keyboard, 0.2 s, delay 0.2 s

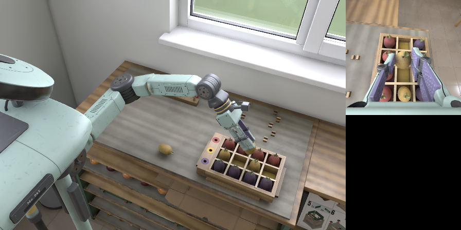R 271 866 744, 61 69 -39, -43 -13 -89, 34. Base. Camera 1014, 0 70 71, 100 0 0

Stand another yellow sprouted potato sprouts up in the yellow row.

> a7 f9 s1 x10
